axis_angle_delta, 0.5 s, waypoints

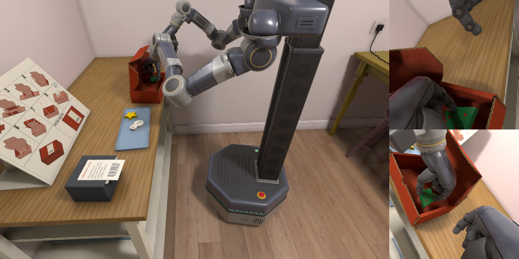R 504 -221 904, -1 -1 -100, 78 62 -1, 39, tips 15 10 125, 15 84 126, 6 44 74, -10 41 66, -22 39 60. L 552 -76 825, 0 0 -100, -81 58 0, 18, tips 15 -23 124, 15 -68 125, 7 -45 63, -10 -43 56, -22 -41 51. Base. Camera 177 931 1310, 13 -77 -63, -99 -15 -2

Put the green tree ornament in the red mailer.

right position: 0.0 0.0 0.0; gripper: 4.0; thumb: 0.0 0.0 0.0; index: 0.0 0.0 0.0; middle: 0.0 0.0 -0.1; ring: 0.0 0.0 0.0; little: 0.0 0.0 0.0
left position: 0.3 0.1 -4.0; rotation: -0.43 -0.88 0.22 0.2; gripper: 0.4; thumb: 0.0 -0.6 -0.1; index: 0.0 0.6 -0.1; middle: 0.0 0.1 0.3; ring: 0.0 0.1 0.2; little: 0.0 0.1 0.2
base: 0.0 0.0 0.0
